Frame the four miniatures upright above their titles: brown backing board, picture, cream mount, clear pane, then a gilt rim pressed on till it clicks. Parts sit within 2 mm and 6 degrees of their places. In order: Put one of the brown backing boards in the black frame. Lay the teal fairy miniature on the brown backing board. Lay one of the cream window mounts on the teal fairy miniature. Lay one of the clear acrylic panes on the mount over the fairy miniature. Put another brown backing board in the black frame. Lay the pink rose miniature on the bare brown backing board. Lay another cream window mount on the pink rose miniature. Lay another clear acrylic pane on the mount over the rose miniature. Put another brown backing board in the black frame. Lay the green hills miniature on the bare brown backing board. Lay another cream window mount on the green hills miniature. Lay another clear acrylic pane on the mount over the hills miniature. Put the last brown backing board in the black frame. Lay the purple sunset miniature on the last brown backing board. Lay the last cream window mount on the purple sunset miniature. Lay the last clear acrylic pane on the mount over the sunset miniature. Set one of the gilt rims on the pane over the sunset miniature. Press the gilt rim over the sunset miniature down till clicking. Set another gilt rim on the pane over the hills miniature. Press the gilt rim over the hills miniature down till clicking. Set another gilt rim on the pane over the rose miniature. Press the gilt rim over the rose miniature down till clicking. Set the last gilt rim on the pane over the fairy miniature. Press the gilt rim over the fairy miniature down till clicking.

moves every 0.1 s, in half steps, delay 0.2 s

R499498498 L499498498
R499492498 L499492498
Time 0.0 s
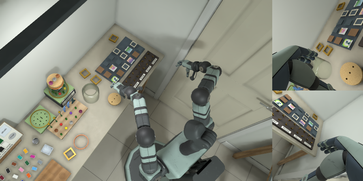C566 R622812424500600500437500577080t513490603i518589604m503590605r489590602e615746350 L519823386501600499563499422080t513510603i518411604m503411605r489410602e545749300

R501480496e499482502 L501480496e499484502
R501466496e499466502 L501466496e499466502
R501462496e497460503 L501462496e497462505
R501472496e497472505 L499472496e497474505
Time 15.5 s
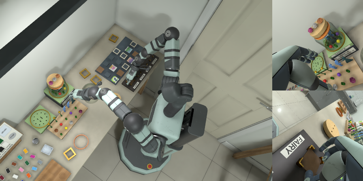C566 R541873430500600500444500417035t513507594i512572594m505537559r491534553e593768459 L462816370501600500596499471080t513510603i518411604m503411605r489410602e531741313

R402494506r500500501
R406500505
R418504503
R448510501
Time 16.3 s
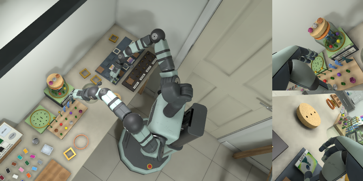C566 R513873432501600500444500417035t513506594i512572595m505537562r491534555e572773457 L462816370501600500596499471080t513510603i518411604m503411605r489410602e531741313

hold
R502508499
R504518501
R504524501
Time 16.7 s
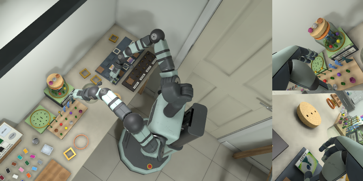C566 R513874432500600500444500417035t513506594i512572595m505537562r491534555e572774457 L462816370501600500596499471080t513510603i518411604m503411605r489410602e531741313

R502522499502502501500
R501514498
hold
hold
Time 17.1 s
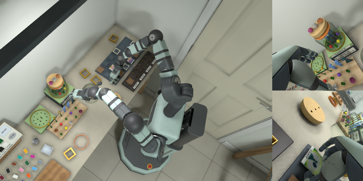C566 R513879432500600501443500418035t513506594i512572595m505537562r491534555e570776458 L462816370501600500596499471080t513510603i518411604m503411605r489410602e531741313

hold
Rt500502497i500497497
Rt501504497i501495497
Rt500504497
Rt500505498i500496499
Ri500495500
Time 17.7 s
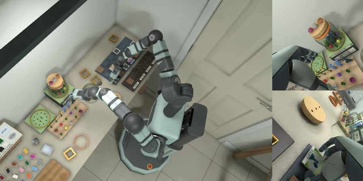C566 R513879432500600501443500418031t513509591i513569592m505537562r491534555e570776458 L462816370501600500596499471080t513510603i518411604m503411605r489410602e531741313

Rt501505500i501495500
Rt500502501i500499500
Rt500502500i500498499m500500499r500500499
Rt500504499i501496499m500500497r500500497
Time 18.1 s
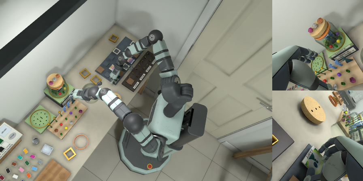C566 R513878432500600501443500418026t513512591i513565592m505537562r491534555e570776458 L462816370501600500596499471080t513510603i518411604m503411605r489410602e531741313

hold
Ri501495499m500500497
Rt500504499m500500497r500500498
Ri500495499r500500498
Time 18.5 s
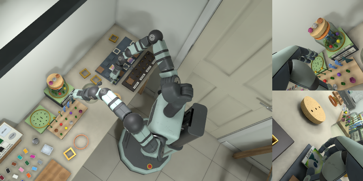C566 R513878432500600501443500418026t513513591i514565591m505537559r491534553e570776458 L462816370501600500596499471080t513510603i518411604m503411605r489410602e531741313

Rm500500497r500500498
hold
R501492498r500501498
R502480499
R516468497
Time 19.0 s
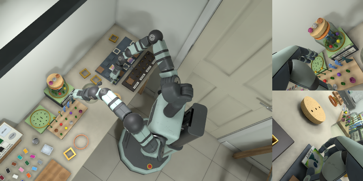C566 R513878432500600501443500418026t513513591i513565592m505537555r491534550e571776458 L462816370501600500596499471080t513510603i518411604m503411605r489410602e531741313

R538458495
R567462493e569476509
R591480492e583484513
R600494492e578488509
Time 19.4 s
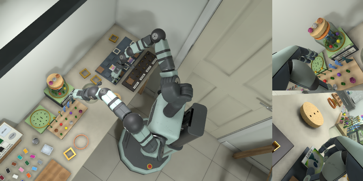C566 R518872432500600501443500418026t513513591i513566592m505537555r491535549e580770458 L461816370501600500596499471080t513510603i518411604m503411605r489410602e531741313

R595500491e563484500
R572508491499502498500e534484494
R542514494e503492495
R518514497e491498498
